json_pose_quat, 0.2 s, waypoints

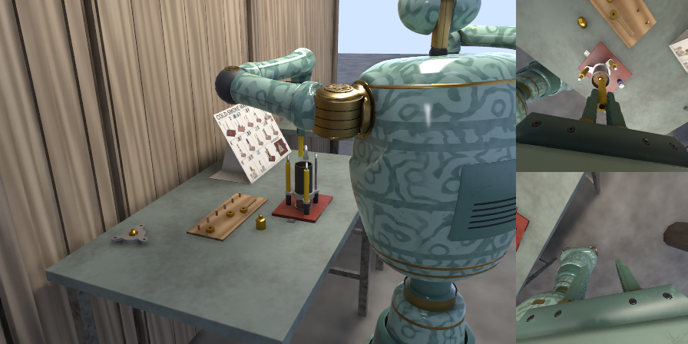R 421 -327 333, -1 0 -100, 17 -99 0, 48. L 477 153 274, 0 1 -100, 98 -21 0, 15. Base. Camera -775 661 654, 90 -26 -36, -29 -96 -4
{"right": {"position": [0.421, -0.327, 0.333], "rotation": [0.000, -0.997, -0.084, 0.003], "gripper": 0.048}, "left": {"position": [0.477, 0.153, 0.274], "rotation": [0.004, -0.778, -0.628, -0.003], "gripper": 0.015}, "base": [0.000, 0.000, 0.000]}

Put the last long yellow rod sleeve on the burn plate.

{"right": {"position": [0.421, -0.327, 0.334], "rotation": [0.001, -0.997, -0.083, 0.003]}, "left": {"position": [0.484, 0.109, 0.294], "rotation": [0.001, -0.780, -0.626, -0.004], "gripper": 0.011}}
